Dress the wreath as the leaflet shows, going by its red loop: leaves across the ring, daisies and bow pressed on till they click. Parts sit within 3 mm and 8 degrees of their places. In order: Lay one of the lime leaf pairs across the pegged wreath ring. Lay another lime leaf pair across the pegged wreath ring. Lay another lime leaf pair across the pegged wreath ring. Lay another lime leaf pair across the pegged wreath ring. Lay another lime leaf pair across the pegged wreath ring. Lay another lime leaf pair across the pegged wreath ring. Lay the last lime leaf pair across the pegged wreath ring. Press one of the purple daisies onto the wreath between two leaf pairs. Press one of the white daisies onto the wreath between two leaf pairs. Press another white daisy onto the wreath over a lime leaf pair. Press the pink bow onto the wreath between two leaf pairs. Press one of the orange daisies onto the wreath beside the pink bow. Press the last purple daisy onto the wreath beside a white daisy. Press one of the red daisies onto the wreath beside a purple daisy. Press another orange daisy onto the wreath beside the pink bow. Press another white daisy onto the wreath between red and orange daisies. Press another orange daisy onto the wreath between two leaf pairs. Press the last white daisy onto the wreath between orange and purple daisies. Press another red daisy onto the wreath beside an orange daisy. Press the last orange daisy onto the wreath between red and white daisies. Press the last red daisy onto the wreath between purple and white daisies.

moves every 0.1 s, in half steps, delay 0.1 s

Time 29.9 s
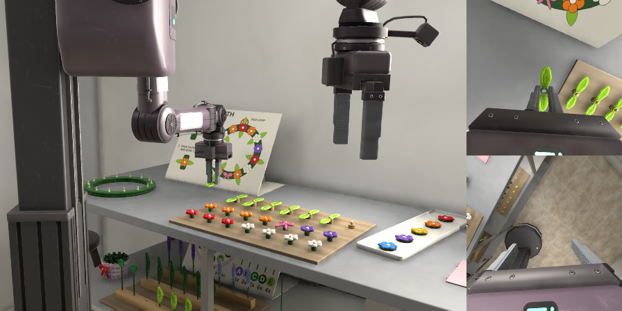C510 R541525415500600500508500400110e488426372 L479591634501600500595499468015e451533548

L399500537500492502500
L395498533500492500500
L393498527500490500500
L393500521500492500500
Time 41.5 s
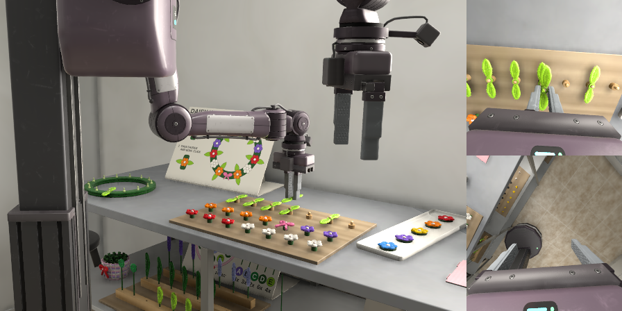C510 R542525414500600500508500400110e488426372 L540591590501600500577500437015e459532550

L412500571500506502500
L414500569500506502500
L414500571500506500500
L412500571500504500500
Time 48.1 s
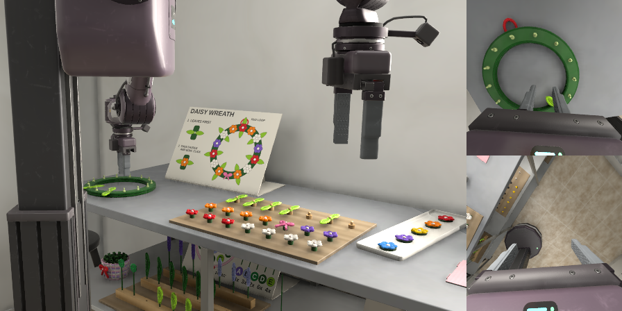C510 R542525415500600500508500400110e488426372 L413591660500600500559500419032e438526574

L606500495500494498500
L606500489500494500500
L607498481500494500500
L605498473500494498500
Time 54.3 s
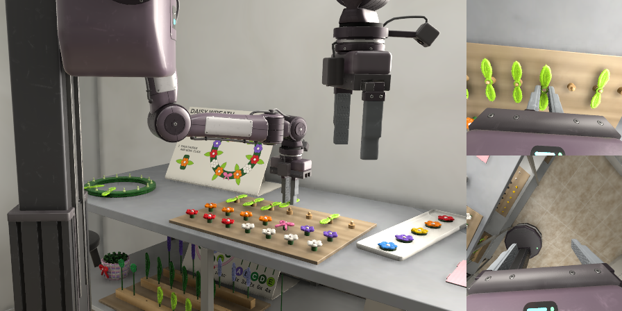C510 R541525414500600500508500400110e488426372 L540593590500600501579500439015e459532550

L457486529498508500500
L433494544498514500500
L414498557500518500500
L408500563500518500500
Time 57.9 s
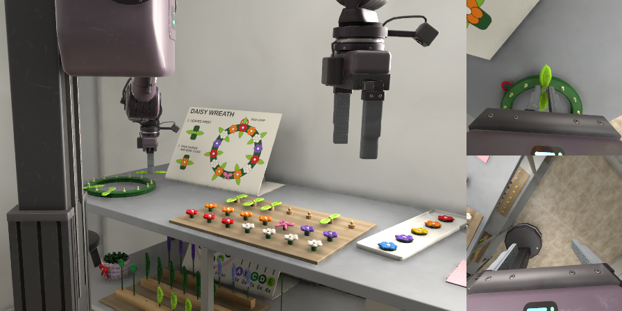C510 R541525415500600500508500400110e488426372 L428591669500600500512500401015e438522583

L500508498
L500518496
L498524496
L498526496500498500500
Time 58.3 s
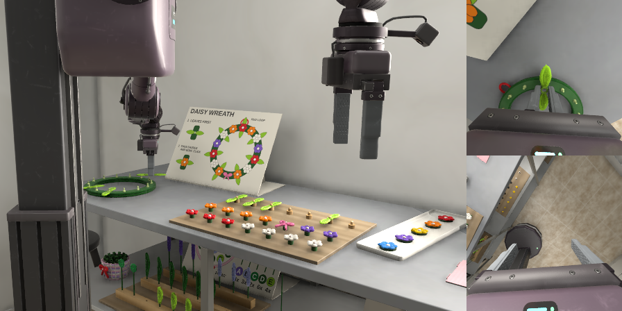C510 R541525415500600500508500400110e488426372 L428594669500600500512500401015e437522583

L498524498
L498520498
L498516500
L498510498
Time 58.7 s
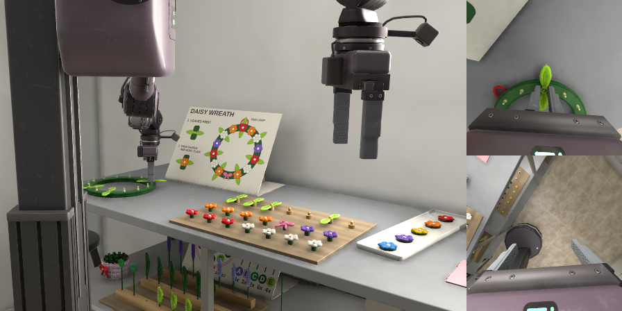C510 R541525415500600500508500400110e488426372 L428600669500600500513500401015e436521584

L498504498
hold
hold
hold
L498498498500500498515
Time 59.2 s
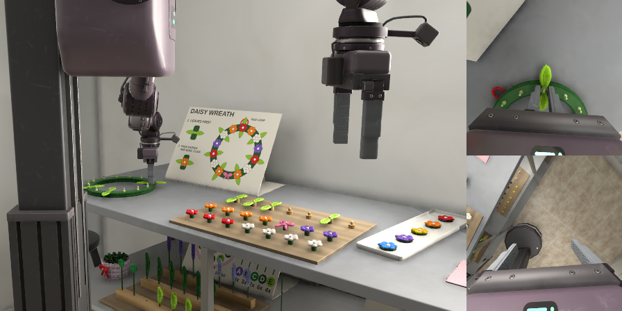C510 R541525415500600500508500400110e488426372 L428600669500600500513500401015e436521584

L498498498500500498510
L498498500500500500500
hold
hold
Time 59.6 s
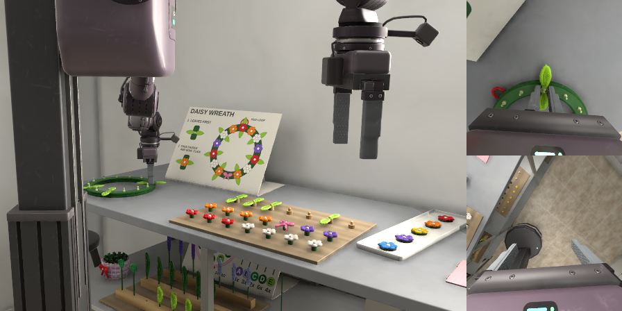C510 R541525415500600500508500400110e488426372 L428600669500600500512500401016e436521584

L500498498
L500492498
L498480498
L500468498
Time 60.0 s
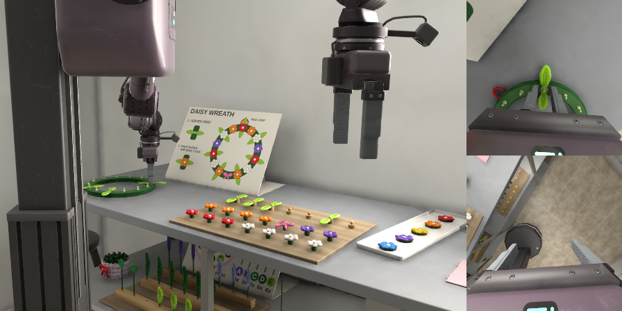C510 R541525415500600500508500400110e488426372 L428599669500600500512500401025e436521584

L502460496
L514464488500498500507
L531474477500494500500
L551486462500492500500
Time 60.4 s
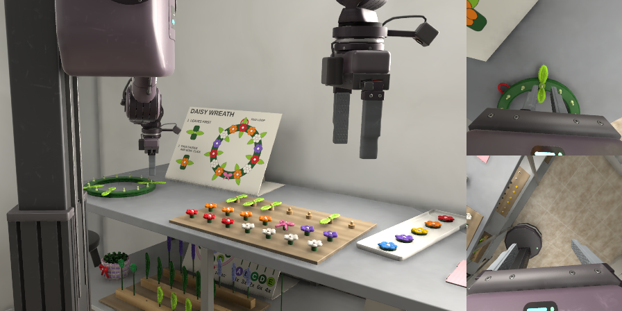C510 R541525415500600500508500400110e488426372 L431592667500600500514500401025e438523581

L570494448500488500500
L582498440500486500500
L586500437500486500500
L586500439500486498500
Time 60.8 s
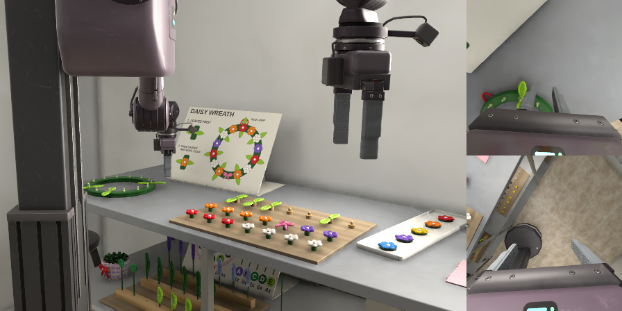C510 R541525415500600500508500400110e488426372 L447591655500600501523501403032e446529569

L586500439498486498500
L586500439498486500500
L586500439500486500500
L586500439500486498500
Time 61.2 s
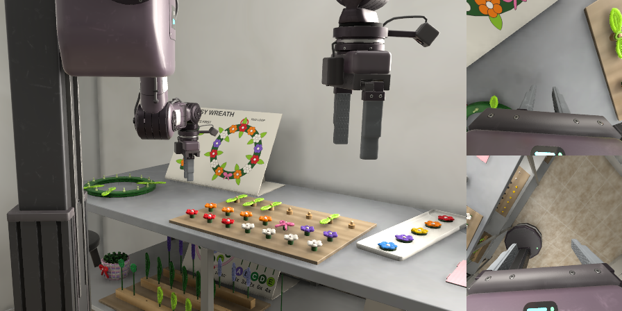C510 R541525415500600500508500400110e488426372 L469591640500600501535501406032e451532552

L586500439500486498500
L584500439498486500500
L586500439498486500500
L586500441500486500500
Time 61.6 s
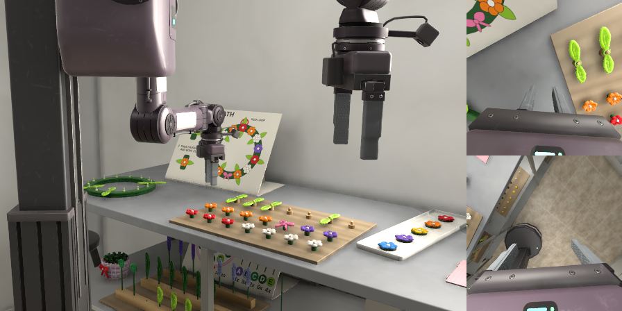C510 R541525415500600500508500400110e488426372 L488591626500600500545500411032e450533545

L586500441500486498500
L586498439500486498500
L584498439500486500500
L584500441498486500500
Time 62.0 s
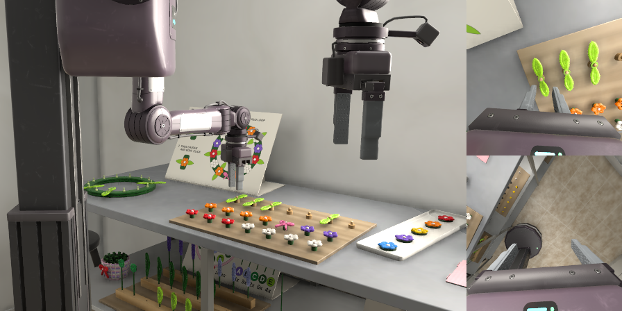C510 R541525414500600500508500400110e488426372 L507591612500600501554501416032e448533544

L586500441498488498500
L588500439500488498500
L586498441500486498500
L584498441500486500500
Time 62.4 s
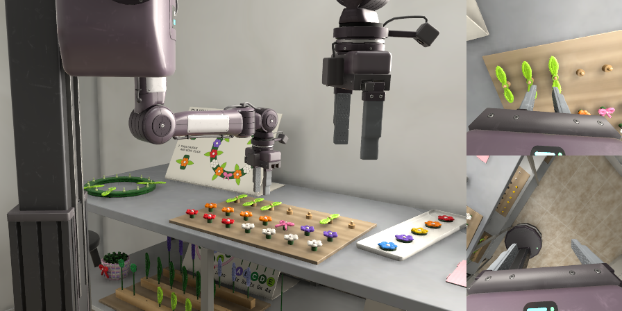C510 R542525414500600500508500400110e488426372 L526591599500600500563500422032e451533547

L586498441500486500500
L586498441498486498500
L586498439498486498500
L586498439500486500500
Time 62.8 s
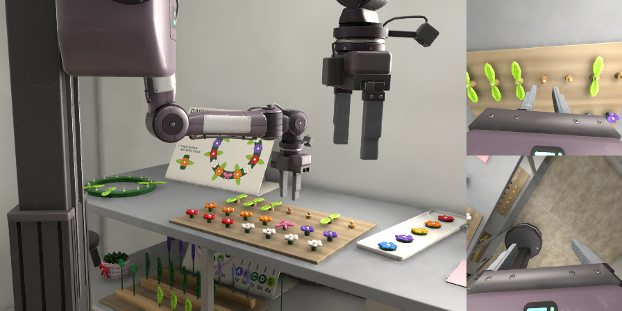C510 R542525414500600500508500400110e488426372 L546591585500600500571500430032e462532550

L586498441500486500500
L578498446500488498500
L563498456500490498500
L543498467500492498500
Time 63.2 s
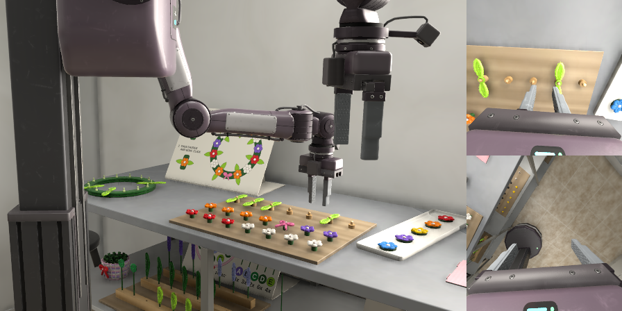C510 R542525414500600500508500400110e488426372 L561591574500600501577501436032e472529551

L527498479
L512498490498498498500
L504498498
L498500500500500500500
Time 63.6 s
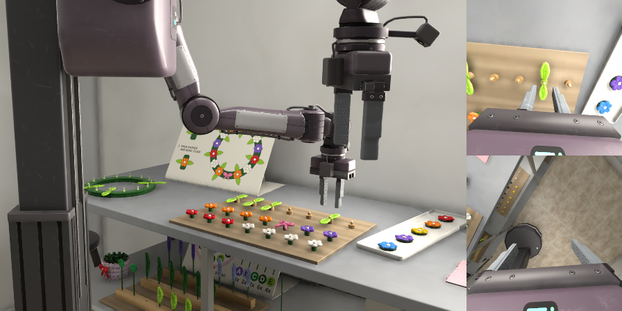C510 R541525414500600500508500400110e487426372 L567591570500600500579500439032e478527550

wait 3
L498498502
hold
L498498504
hold
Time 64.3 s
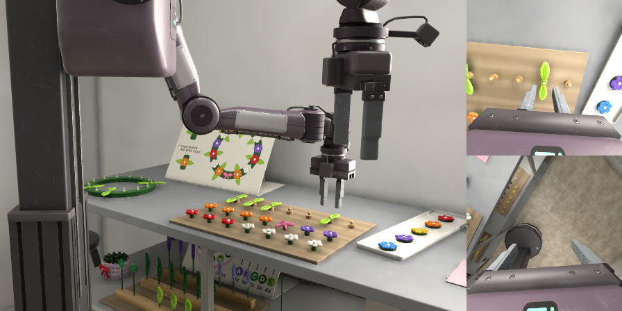C510 R541525414500600500508500400110e488426372 L567591570500600500579500439032e478527550

L498498504
hold
hold
L498510502
L498522502
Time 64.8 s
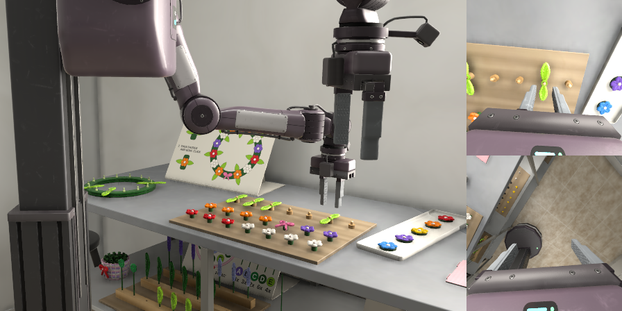C510 R541525414500600500508500400110e488426372 L567591570500600500579500439032e479527550

L498528502
L500530502
L498526502
L498518502
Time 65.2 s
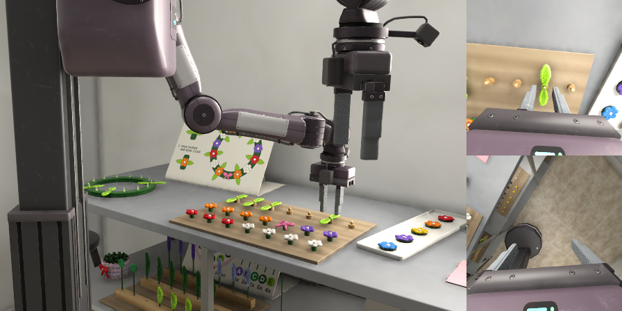C510 R542525414500600500508500400110e488426372 L567597570500600500579500439032e480526550

L498512502
L496506500
hold
hold
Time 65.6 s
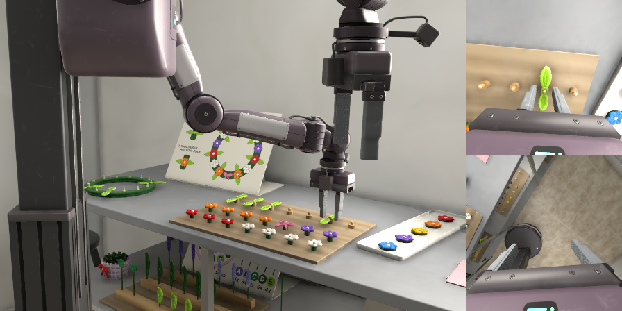C510 R541525414500600500508500400110e488426372 L567600570500600500579500439032e480526550

L498500502500498500478
hold
hold
L498498500
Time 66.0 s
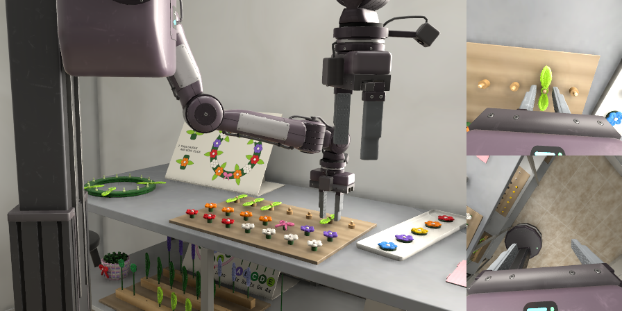C510 R542525414500600500508500400110e488426372 L567600571500600500580500439025e480526550

hold
L498498500500500500494
hold
L498498502500500500493
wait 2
L498486502
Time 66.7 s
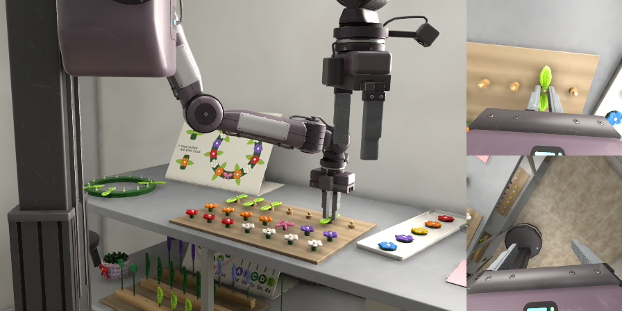C510 R541525414500600500508500400110e488426372 L567600570500600501580500439015e480526550

L498474502
L494464502
L488462506498498500500
L474472515498494500500
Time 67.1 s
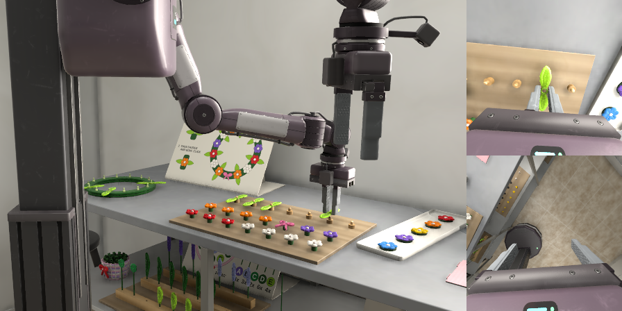C510 R542525414500600500508500400110e488426372 L567595571500600501580500439015e479527550

L455486525500488500500
L433494540500482500500
L416498551500476500500
L408500557500474500500
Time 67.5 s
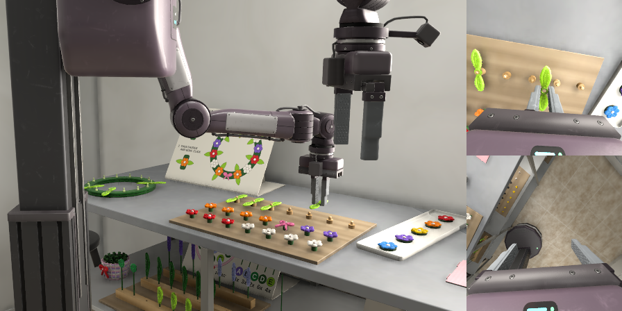C510 R542525414500600500508500400110e488426372 L555591578501600500586500449015e467531550

L410500559500474500500
L412500561500474500500
L414500563500474502500
L414500565500474502500
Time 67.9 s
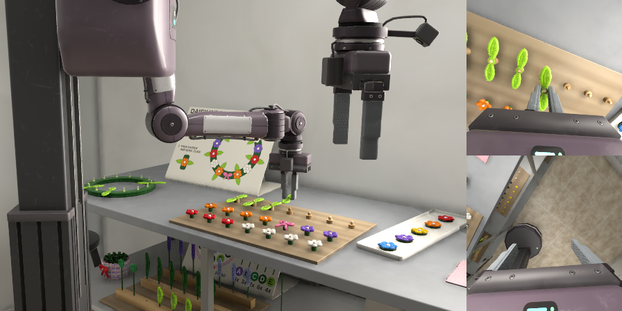C510 R541525414500600500508500400110e488426372 L536591591501600500594499467015e455533548

L416500565500474500500
L416500565500474500500
L414500565500474502500
L414500563500474500500
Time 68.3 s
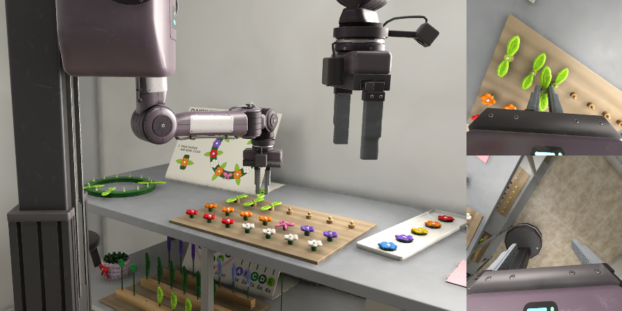C510 R541525414500600500508500400110e488426372 L520591604501600500599499484015e450533546

L414502563500474500500
L414500563502474502500
L414500561502474502500
L410500561500474500500
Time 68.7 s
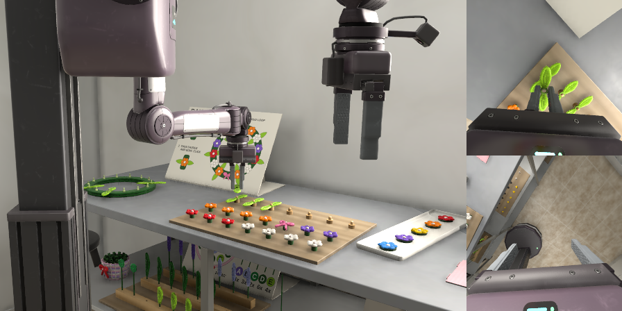C510 R541525415500600500508500400110e488426372 L499591620500600500600500506015e449533545

L410500557500474500500
L408498553500474500500
L406498551500474500500
L404500549500474502500
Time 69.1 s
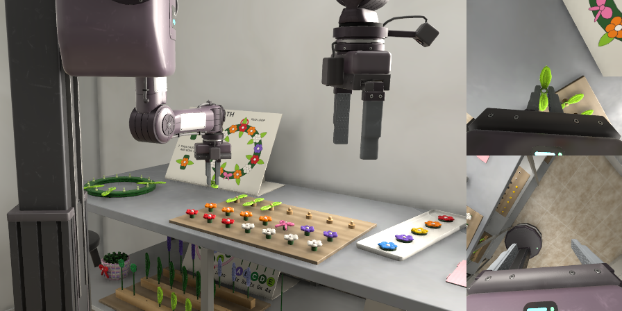C510 R541525415500600500508500400110e488426372 L482591631501600500597499524015e450533547

L403500545502474502500
L401498539502474500500
L399500533500474500500
L397500527500474502500
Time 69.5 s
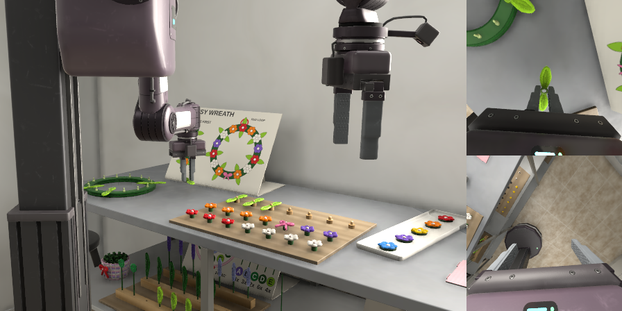C510 R541525415500600500508500400110e488426372 L458591642501600500589499545015e451532553

L395498521500474502500
L393498515500474500500
L396500509500474500500
L412500505500478502500
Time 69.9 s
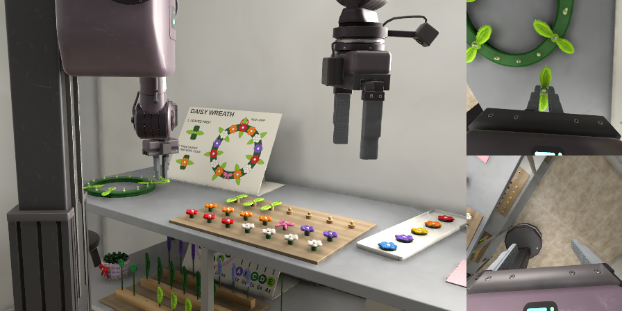C510 R541525415500600500508500400110e488426372 L435591646501600500579499562015e449532559

L430498500500484502500
L452498499500488500500
L472500497500492500500
L486500500
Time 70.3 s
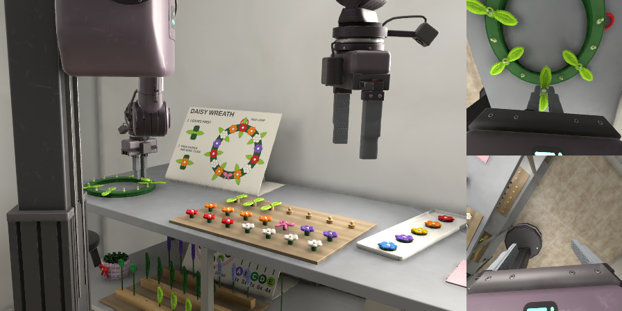C510 R541525415500600500508500400110e488426372 L422591646501600500571500570015e447531561

hold
hold
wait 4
L500500498
hold
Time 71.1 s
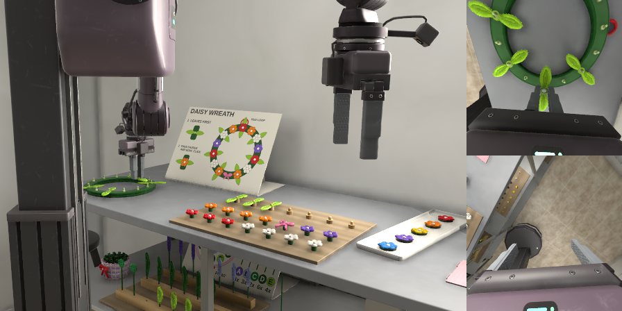C510 R541525415500600500508500400110e488426372 L421591646500600500570500571015e446531561

hold
hold
L498508500
L498518500
L498524500
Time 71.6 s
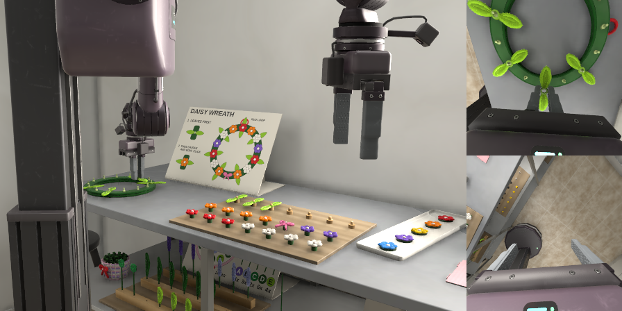C510 R541525415500600500508500400110e488426372 L421593646500600500570500571015e447531562

L500528500
L500526500502500500500
L498522500
L498516498
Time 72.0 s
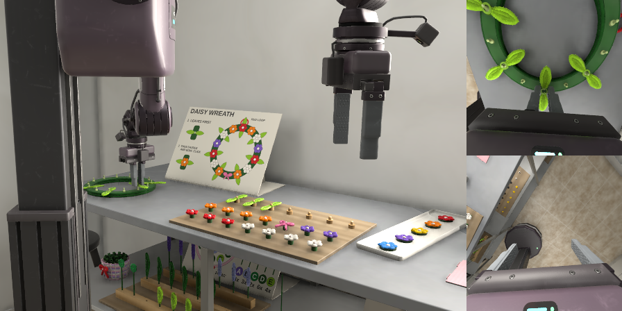C510 R541525415500600500508500400110e488426372 L421598647500600500570500571015e448531563

L498510500
hold
L498504498
hold
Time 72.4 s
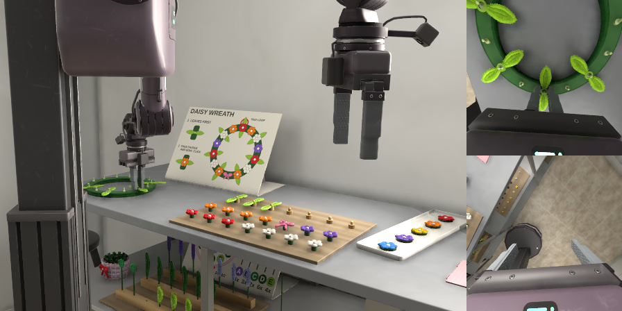C510 R541525415500600500508500400110e488426372 L421600647500600501570500571015e448531563

L500502498
hold
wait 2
L498498500500500500514
L498500500500500500510
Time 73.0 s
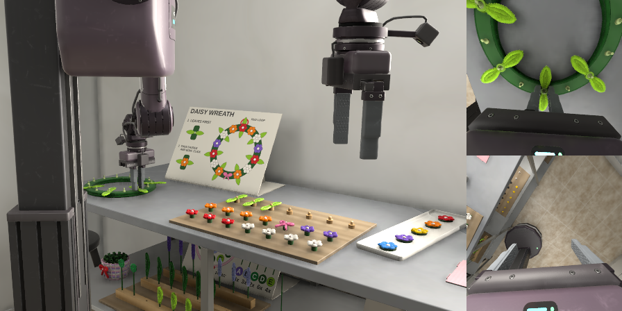C510 R541525415500600500508500400110e488426372 L421600647500600500570500571015e448531563

hold
hold
hold
hold
hold
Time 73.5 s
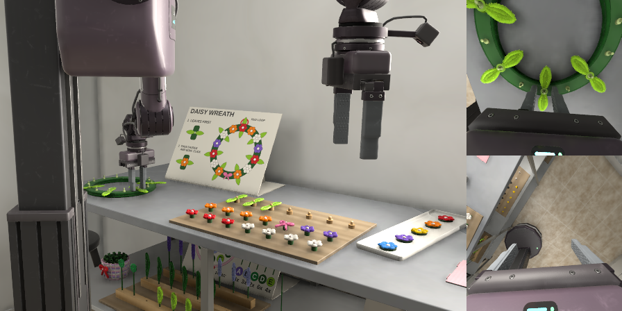C510 R541525415500600500508500400110e488426372 L421601647500600500570500571029e448531563

hold
hold
hold
L498498498
L498488498
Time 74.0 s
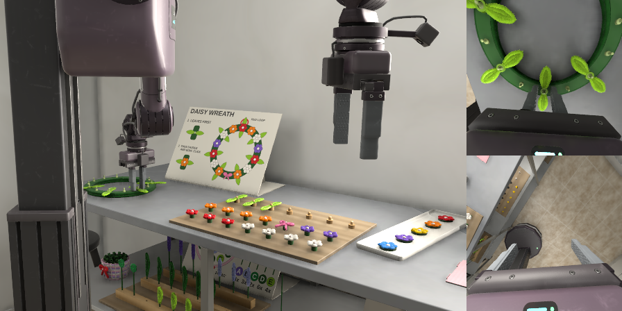C510 R541525415500600500508500400110e488426372 L421601647500600500570500571025e448531563

L498476500
L502466500
L506460500500502500507
L520468507500508498500
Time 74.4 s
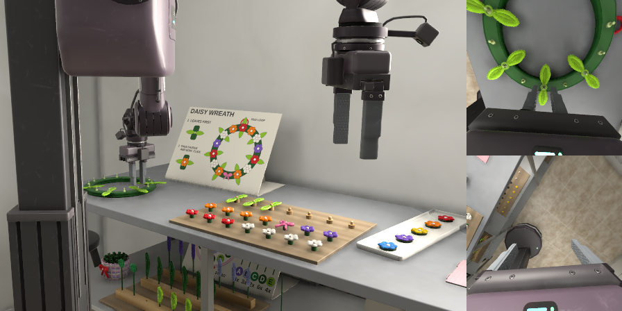C510 R541525415500600500508500400110e488426372 L421594647500600501571500571025e447531561

L538480511500516498500
L562490516498526500500
L584496515498532500500
L594498509500534500500
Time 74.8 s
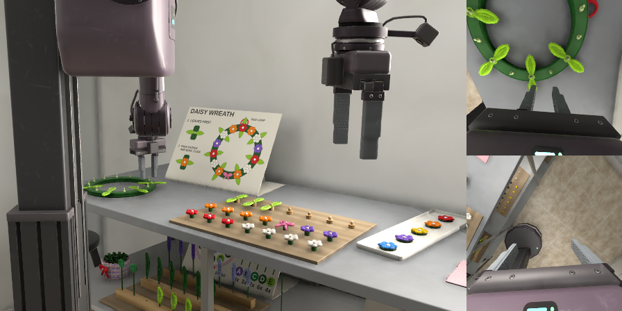C510 R541525415500600500508500400110e488426372 L435591649500600500582500557032e448531562

L598500499500536500500
L596500487500538500500
L593498475500536498500
L589498467500536498500
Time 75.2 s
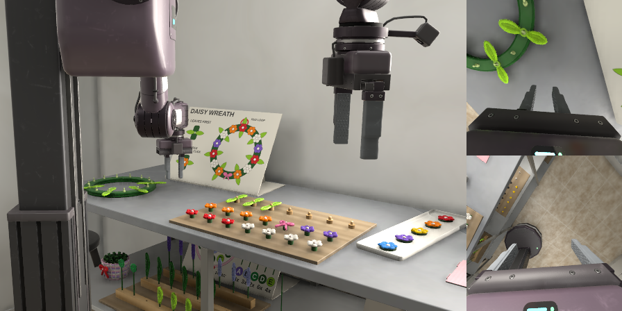C510 R542525415500600500508500400110e488426372 L456591647500600500595500532032e451532558

L587500459500536498500
L583500453500536498500
L582500448500536500500
L580500442500536500500
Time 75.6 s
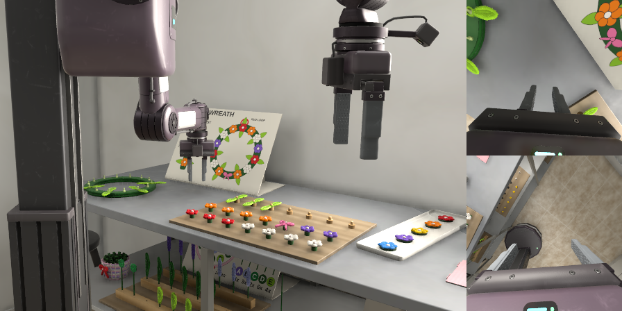C510 R541525415500600500508500400110e488426372 L473591638500600500600500508032e451532552

L578500440500536498500
L576498440500536498500
L576498438500536500500
L576500438500536500500
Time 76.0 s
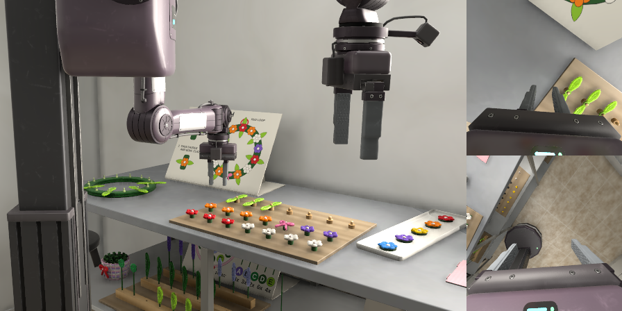C510 R541525415500600500508500400110e488426372 L493591623500600501597501477032e448533544

L576500440498536498500
L578500444498536498500
L580500448500536500500
L569500458500532500500
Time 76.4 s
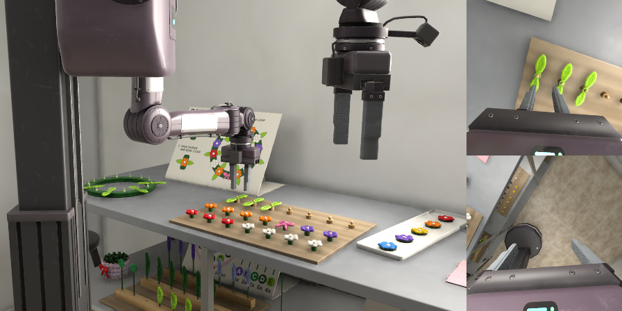C510 R541525414500600500508500400110e488426372 L508591612500600500589500454032e448533544

L557498468500524498500
L541498479500518498500
L524498489498510500500
L510500494498504500500
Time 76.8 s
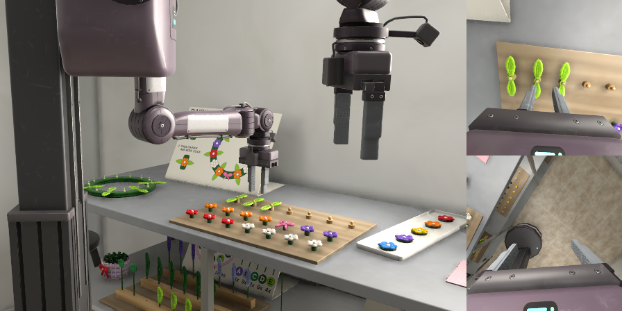C510 R542525414500600500508500400110e488426372 L520591605500600500580501439032e450533547

hold
hold
hold
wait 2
B495505500
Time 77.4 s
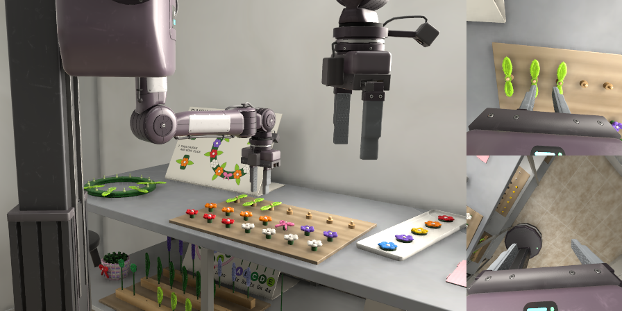C510 R541525414500600500508500400110e488426372 L520591605500600500579500439032e451533547

B485516500
B475526500
B469532501
B470531501
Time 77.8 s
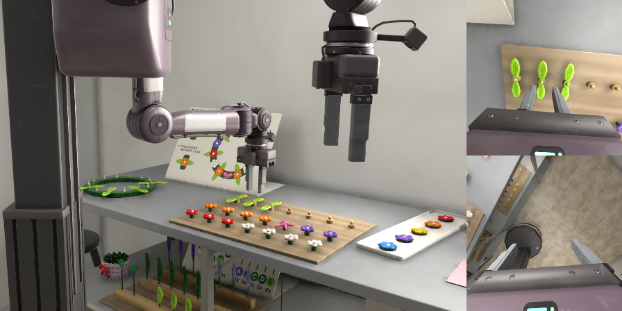C510 R536526419499600500508501400110e481426377 L515591609499600501579501439032e444533552

B477524501
B489511500
hold
hold
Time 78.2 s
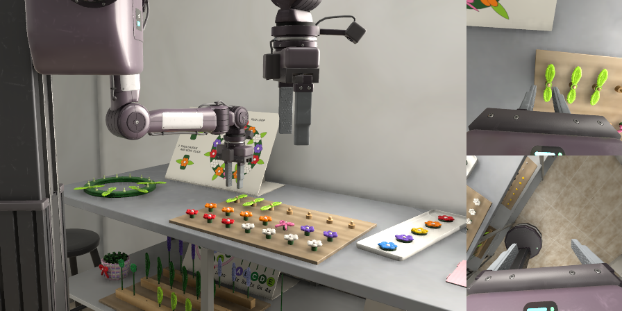C510 R523524432501600499509499400110e471426387 L502591621501600499579499439032e433533562

hold
hold
hold
hold
